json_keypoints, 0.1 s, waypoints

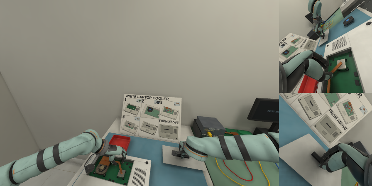R 561 -184 35, 1 0 -100, 99 -14 1, 7, tips 13 31 104, 18 50 105, 3 51 105. L 485 139 58, 4 -7 -100, -45 89 -8, 20, tips 13 -23 105, 18 -55 105, 4 -55 105. Base. Camera 169 8 540, 93 8 -36, 8 -100 -1
{"right": {"points": [559.5, -183.8, 155.2, 547.9, -182.2, 35.0, 574.3, -185.8, 35.4], "thumb": [13.0, 31.1, 104.1], "index": [18.0, 49.8, 105.2], "middle": [3.1, 50.9, 104.5]}, "left": {"points": [479.9, 148.3, 178.0, 475.8, 157.2, 56.8, 493.9, 121.8, 60.1], "thumb": [12.6, -22.9, 104.7], "index": [17.7, -55.4, 105.4], "middle": [3.5, -55.4, 105.1]}, "base": [0.0, 0.0, 0.000]}

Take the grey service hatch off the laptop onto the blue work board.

{"right": {"points": [557.6, -183.6, 145.7, 550.3, -182.6, 25.5, 570.1, -185.2, 25.9], "thumb": [16.4, 52.1, 95.1], "index": [17.0, 36.2, 99.5], "middle": [3.4, 45.3, 102.1]}, "left": {"points": [479.4, 148.2, 178.4, 475.4, 156.8, 57.2, 493.2, 121.9, 60.5], "thumb": [12.9, -23.5, 104.8], "index": [17.7, -55.6, 105.4], "middle": [3.5, -55.5, 105.7]}, "base": [0.9, 0.2, 0.000]}
